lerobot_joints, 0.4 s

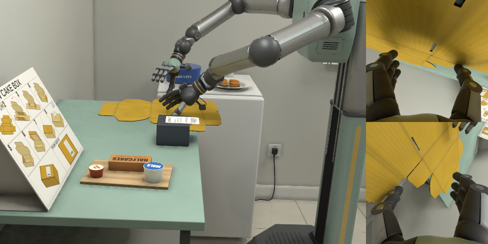R joints 91 47 -122 84 -14 19 78, 678 -186 62, 36 62 -70, 36 60 72, 105, tips 0 -62 145, 23 61 147, 0 60 147, -23 60 147. L joints 71 38 -100 103 -25 -55 44, 654 109 32, 76 -8 -65, -10 97 -23, 119, tips 0 69 145, 23 -67 146, 0 -67 146, -23 -67 147. Torso joints 803. Base. Camera 637 1938 559, -2 -95 -30, -100 1 4
{"right_j1.pos": 91.5, "right_j2.pos": 47.2, "right_j3.pos": -122.2, "right_j4.pos": 83.7, "right_j5.pos": -14.4, "right_j6.pos": 18.7, "right_j7.pos": 77.5, "right_grip.pos": 83, "right_thumb_x.pos": 0.0, "right_thumb_y.pos": -62.5, "right_thumb_z.pos": 145.1, "right_index_x.pos": 23.0, "right_index_y.pos": 60.5, "right_index_z.pos": 146.9, "right_middle_x.pos": 0.0, "right_middle_y.pos": 60.3, "right_middle_z.pos": 146.8, "right_ring_x.pos": -23.0, "right_ring_y.pos": 60.3, "right_ring_z.pos": 146.8, "left_j1.pos": 70.7, "left_j2.pos": 37.8, "left_j3.pos": -100.4, "left_j4.pos": 102.9, "left_j5.pos": -24.6, "left_j6.pos": -55.5, "left_j7.pos": 44.4, "left_grip.pos": 94, "left_thumb_x.pos": 0.0, "left_thumb_y.pos": 69.3, "left_thumb_z.pos": 144.6, "left_index_x.pos": 23.0, "left_index_y.pos": -67.3, "left_index_z.pos": 146.5, "left_middle_x.pos": 0.0, "left_middle_y.pos": -67.3, "left_middle_z.pos": 146.5, "left_ring_x.pos": -23.0, "left_ring_y.pos": -67.2, "left_ring_z.pos": 146.5, "t1.pos": 802.6, "forward.pos": 0.0, "left.pos": 0.0, "turn_left.pos": 0.0}

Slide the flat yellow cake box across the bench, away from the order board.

{"right_j1.pos": 91.1, "right_j2.pos": 48.7, "right_j3.pos": -121.2, "right_j4.pos": 83.9, "right_j5.pos": -11.8, "right_j6.pos": 19.4, "right_j7.pos": 75.6, "right_grip.pos": 76, "right_thumb_x.pos": 0.0, "right_thumb_y.pos": -56.8, "right_thumb_z.pos": 145.6, "right_index_x.pos": 23.0, "right_index_y.pos": 58.5, "right_index_z.pos": 147.4, "right_middle_x.pos": 0.0, "right_middle_y.pos": 58.2, "right_middle_z.pos": 147.3, "right_ring_x.pos": -23.0, "right_ring_y.pos": 58.2, "right_ring_z.pos": 147.3, "left_j1.pos": 68.7, "left_j2.pos": 37.3, "left_j3.pos": -94.7, "left_j4.pos": 109.6, "left_j5.pos": -37.0, "left_j6.pos": -62.6, "left_j7.pos": 51.9, "left_grip.pos": 95, "left_thumb_x.pos": 0.0, "left_thumb_y.pos": 69.3, "left_thumb_z.pos": 145.3, "left_index_x.pos": 23.0, "left_index_y.pos": -67.6, "left_index_z.pos": 146.4, "left_middle_x.pos": 0.0, "left_middle_y.pos": -67.6, "left_middle_z.pos": 146.4, "left_ring_x.pos": -23.0, "left_ring_y.pos": -67.6, "left_ring_z.pos": 146.4, "t1.pos": 801.5, "forward.pos": 0.0, "left.pos": -0.1, "turn_left.pos": 0.0}
